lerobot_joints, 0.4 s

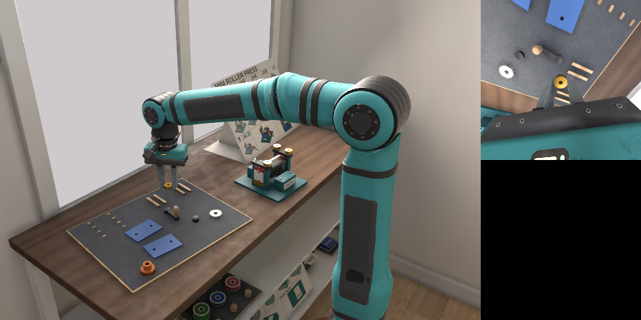R joints 10 -1 108 0 73 63, 628 -104 88, 0 0 -100, 96 28 0, 24. Camera 32 795 740, 34 -81 -47, -92 -39 2
{"j1.pos": 10.4, "j2.pos": -0.7, "j3.pos": 108.1, "j4.pos": 0.0, "j5.pos": 72.7, "j6.pos": 63.4, "grip.pos": 22}

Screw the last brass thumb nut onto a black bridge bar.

{"j1.pos": 14.9, "j2.pos": -3.2, "j3.pos": 108.8, "j4.pos": -0.1, "j5.pos": 74.5, "j6.pos": 20.1, "grip.pos": 0}
